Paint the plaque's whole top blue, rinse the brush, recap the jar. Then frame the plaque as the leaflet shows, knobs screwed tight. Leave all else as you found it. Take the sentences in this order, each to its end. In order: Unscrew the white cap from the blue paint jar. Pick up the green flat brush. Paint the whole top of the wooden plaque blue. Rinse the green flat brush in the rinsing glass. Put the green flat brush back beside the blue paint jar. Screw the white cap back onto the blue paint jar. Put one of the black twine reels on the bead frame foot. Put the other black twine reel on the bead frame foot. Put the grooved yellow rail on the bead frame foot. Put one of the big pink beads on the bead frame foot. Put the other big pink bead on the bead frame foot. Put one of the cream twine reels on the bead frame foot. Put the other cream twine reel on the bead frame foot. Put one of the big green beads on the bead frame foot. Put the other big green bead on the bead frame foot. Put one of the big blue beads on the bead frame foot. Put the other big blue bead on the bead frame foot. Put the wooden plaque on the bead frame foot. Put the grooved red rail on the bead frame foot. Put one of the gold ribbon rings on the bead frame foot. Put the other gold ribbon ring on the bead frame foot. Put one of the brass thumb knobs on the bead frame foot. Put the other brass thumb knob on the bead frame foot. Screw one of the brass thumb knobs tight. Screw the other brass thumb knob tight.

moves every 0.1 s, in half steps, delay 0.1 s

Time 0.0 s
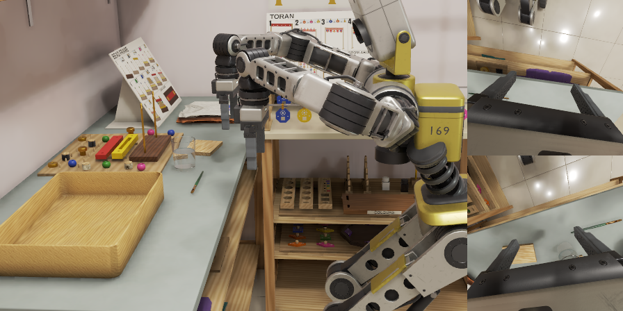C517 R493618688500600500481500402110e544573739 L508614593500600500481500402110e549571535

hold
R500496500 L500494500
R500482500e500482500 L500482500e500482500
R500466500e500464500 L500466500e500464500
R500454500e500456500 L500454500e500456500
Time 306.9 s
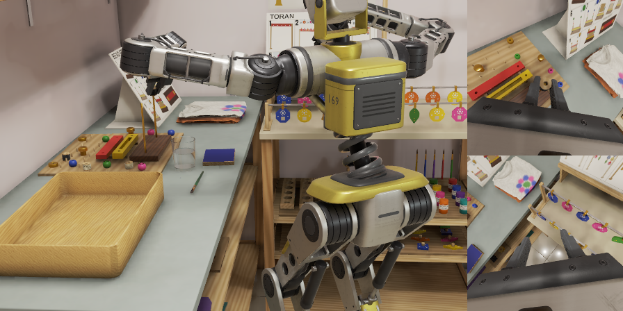C517 R563592773460581543574500568060e653571748 L433608741460573556582500558020e440562640

L500568500e497514509
L500570500e498516511
L500570500e498518511
L500570500e498520511
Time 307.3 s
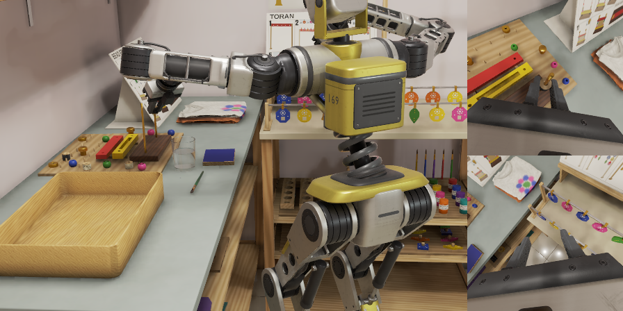C517 R563592773460581543574500568060e653571748 L433623741461573556582500558020e440566642

L500568500e498530514
L500556500e497530509
L500542500e499518507
L500522500
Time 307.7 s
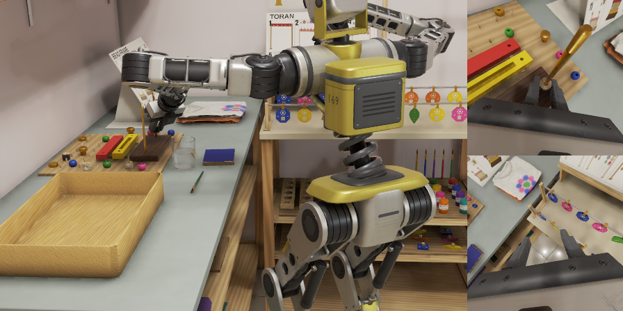C517 R563592773460581543574500568060e653571748 L433637741461573556582500557020e440571645

hold
hold
L500500500500500500518
hold
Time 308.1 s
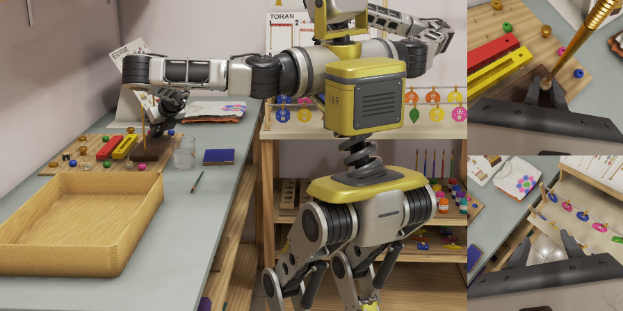C517 R563592773460581543574500568060e653571748 L433639741461573556582500558020e440571645

hold
hold
hold
hold
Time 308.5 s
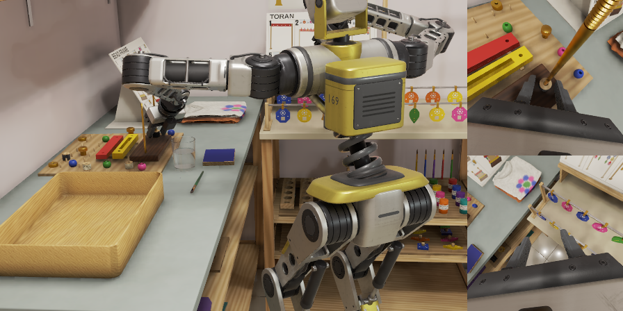C517 R563592773460581543574500568060e653571748 L433639741461573556582500558038e440571645

L500482500
L500460500
L500434500
L500414500
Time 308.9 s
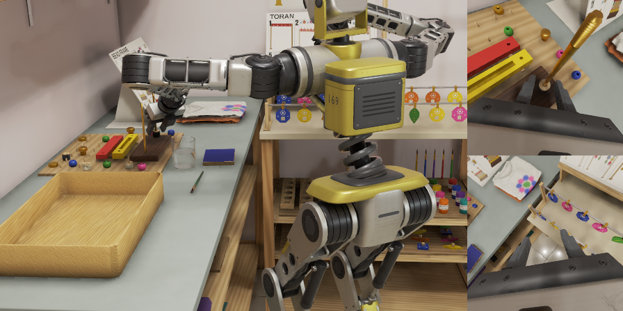C517 R563592773460581543574500568060e653571748 L433630741460573556582500558038e440569643

L500402500
L500398500e504468487
L500398500e505464491
L494402497
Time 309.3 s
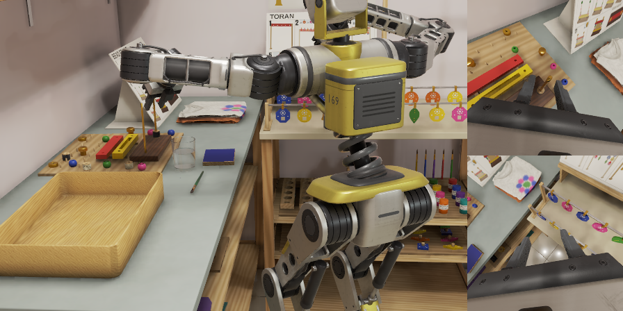C517 R563592773460581543574500568060e653571748 L433610741461573556582500557038e440563640

L464432480
L431466463500498500500
L413492452500496500500
L411506452500496500500
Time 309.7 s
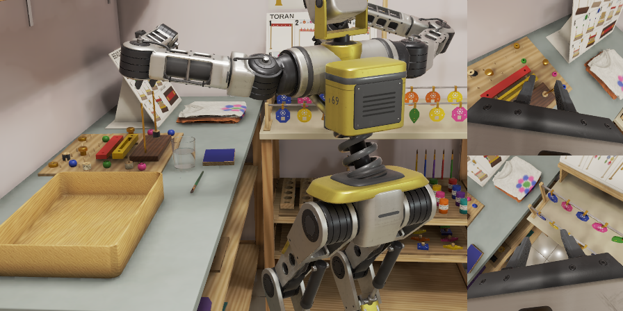C517 R563592773460581543574500568060e653571748 L423598735460573556581500558038e440564632

L413524452
L415538453500496500500
L421550456
L426560459500496500500
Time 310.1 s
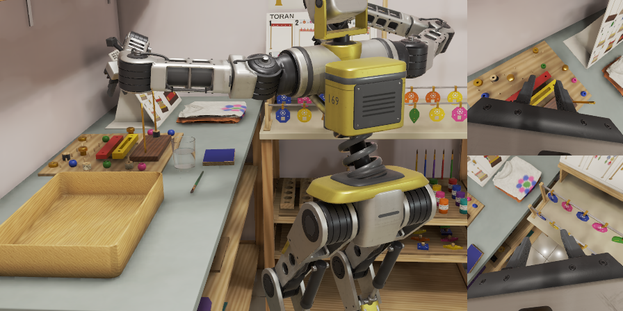C517 R563592773460581543574500568060e653571748 L404604725459573554580500560038e441570624

L426562459
L426562459500496500500
L428562460
L429562459500496500500
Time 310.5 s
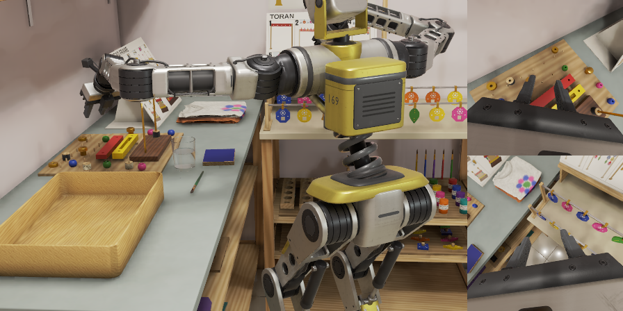C517 R563592773460581543574500568060e653571748 L387618716458573553578500562038e441573621

L431560460e499502513
L437556465e496500519
L451540473500498503500e496500519
L467528480
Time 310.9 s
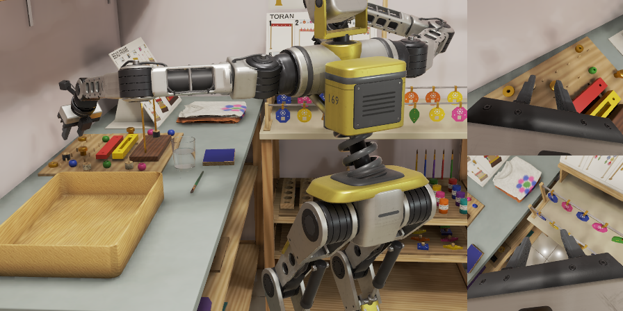C517 R563592773460581543574500568060e653571748 L372632707457573552577500564038e441574625

L483512492
L494504497500498500500
hold
hold
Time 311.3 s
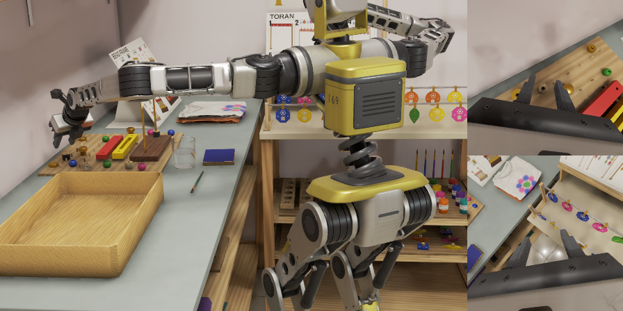C517 R563592773460581543574500568060e653571748 L369633706456573552577500564038e440574626

L501512499
L501524499
L500532500
L501536501
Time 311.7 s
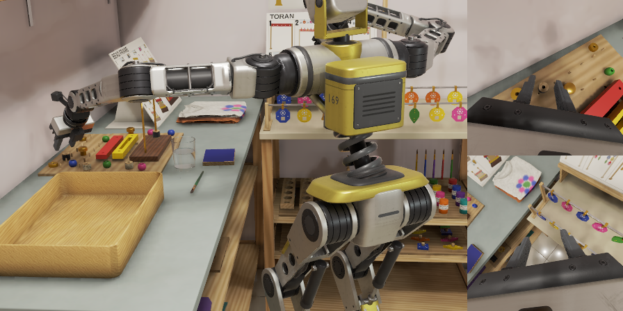C517 R563592773460581543574500568060e653571748 L369637706456573552576500565038e440575627

L503534500
L501526499
L500514500
L500504500
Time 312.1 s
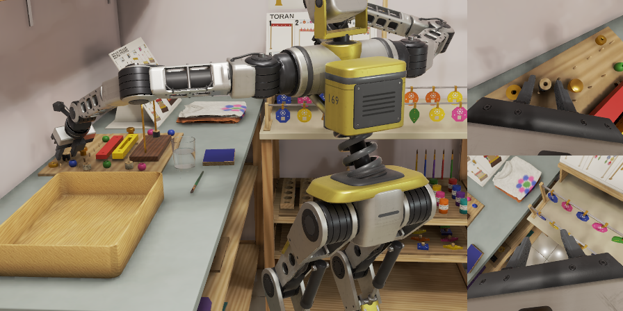C517 R563592773460581543574500568060e653571748 L370643706456573552576500565038e440576629

hold
L500498500500500500462
hold
L500500500
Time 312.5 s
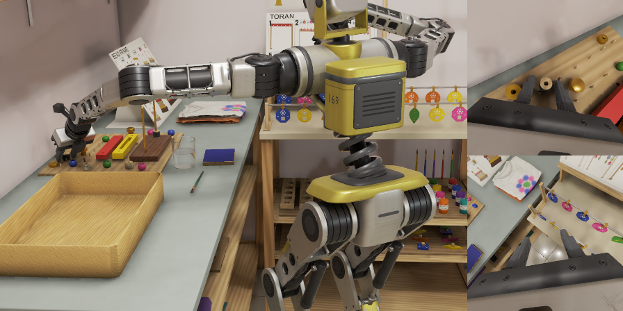C517 R563592773460581543574500568060e653571748 L370643706456573552576500565023e440576628

hold
hold
hold
L500482500
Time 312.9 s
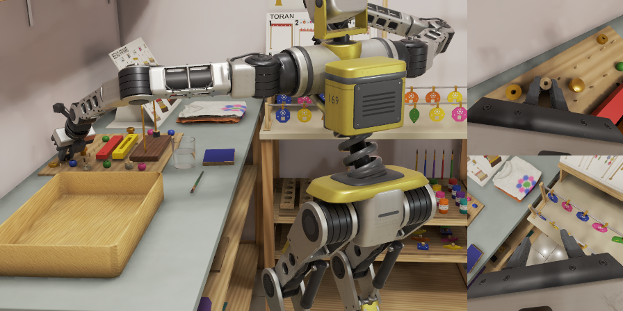C517 R563592773460581543574500568060e653571748 L370643706456573552576500565020e440576628

L504462501
L520440499500502500500
L538426500
L557424501500502500500
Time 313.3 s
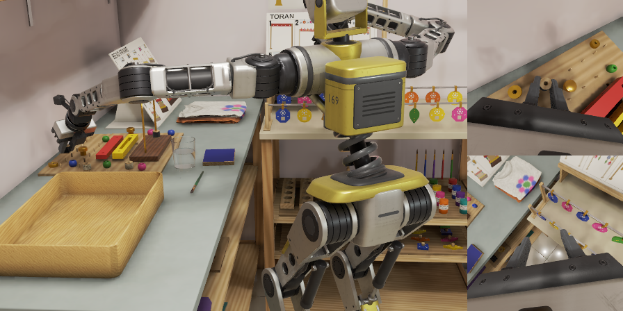C517 R563592773460581543574500568060e653571748 L373633706456573552577500564020e441575621

L568426503500504500500
L572428502500504497500
L575428502500504497500
L575428502500504500500
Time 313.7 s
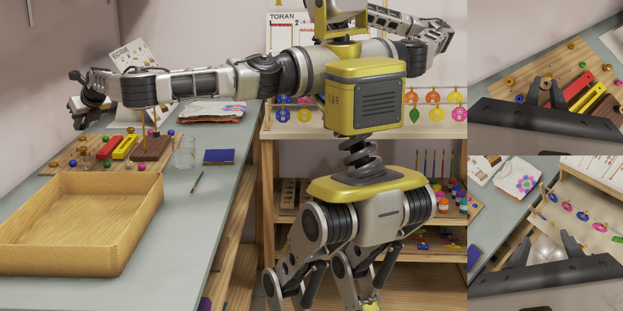C517 R563592773460581543574500568060e653571748 L390615706458573554579500562020e445577611

L577432503500504500500
L582442503499506499500
L591452503499506499500
L595470504
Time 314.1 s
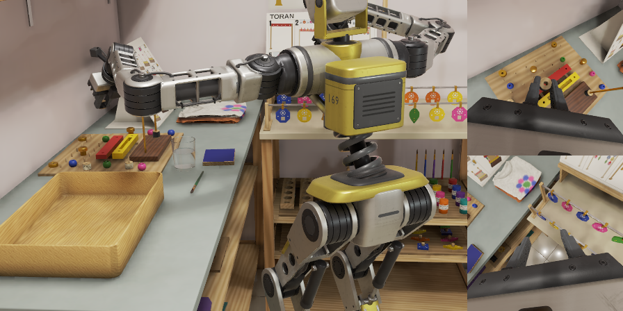C517 R563592773460581543574500568060e653571748 L405602706459573555580500560020e446578607

L591486503499504499500
L572498502
L551502501
L527502501500502497500
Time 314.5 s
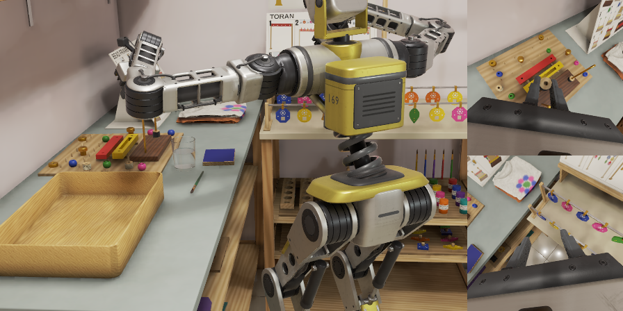C517 R563592773460581543574500568060e653571748 L423599706460573555581501558020e447578606

hold
hold
hold
L512500490
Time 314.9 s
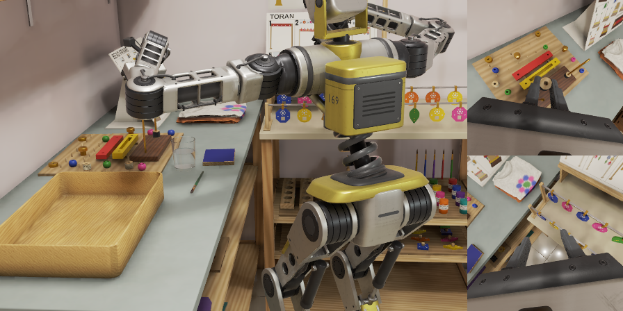C517 R563592773460581543574500568060e653571748 L425599706461573556582500558020e447578606

L523502478e511518483
L523506475
L516512482
L508520491
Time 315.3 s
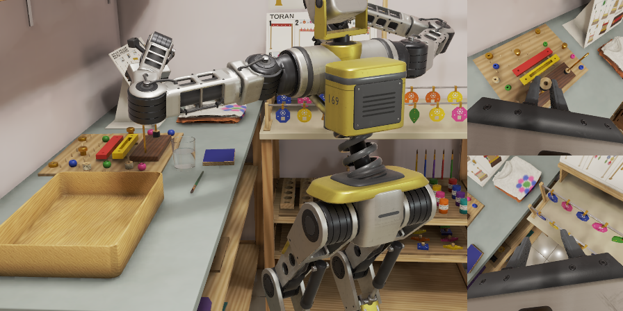C517 R563592773460581543574500568060e653571748 L429600702461573556582500558020e449582602

L503528497
L500540500
L500552500
L503564500
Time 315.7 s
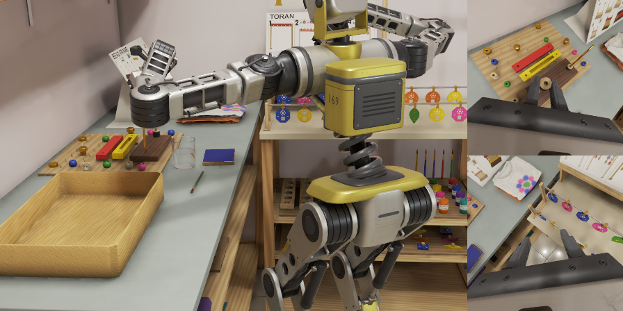C517 R563592773460581543574500568060e653571748 L430607701461573556582500558020e451583600

L500570500
L500572500e505506491
L500572500e503506494
L500570500e499500504
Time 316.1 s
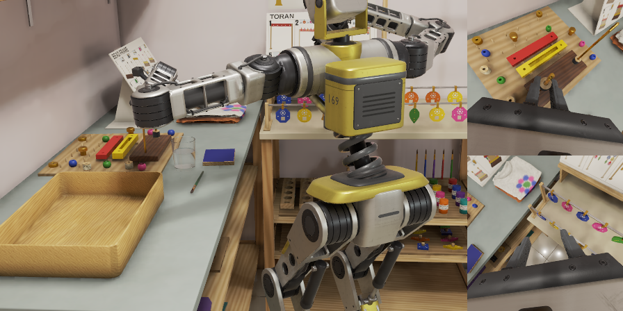C517 R563592773460581543574500568060e653571748 L430625701461573556582500557019e452583598

L500568500e496496504
L500556500
L500542500
L501524499
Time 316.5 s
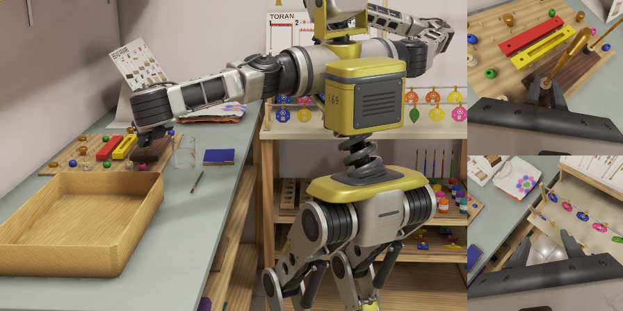C517 R563592773460581543574500568060e653571748 L430637701461573556582500557019e451582600

hold
hold
hold
L500500500500500500519
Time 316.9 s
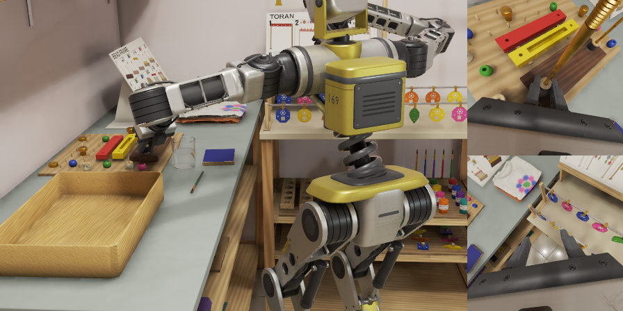C517 R563592773460581543574500568060e653571748 L430639701461573556582500557019e451582600

hold
hold
hold
hold
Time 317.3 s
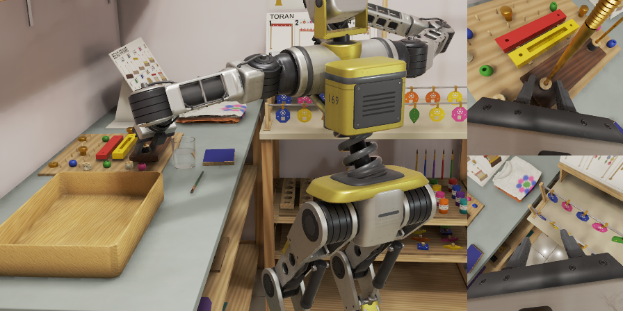C517 R563592773460581543574500568060e653571748 L430639701461573556582500557038e451582600

hold
L500482500
L500460500
L500434500
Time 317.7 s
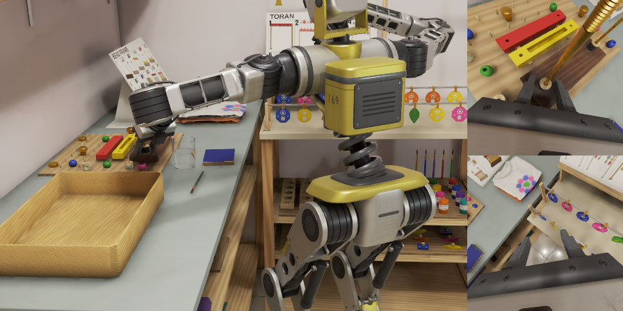C517 R563592773460581543574500568060e653571748 L430636701461573556582500557038e451582599

L499414501
L499402501
L500398500
L500396500
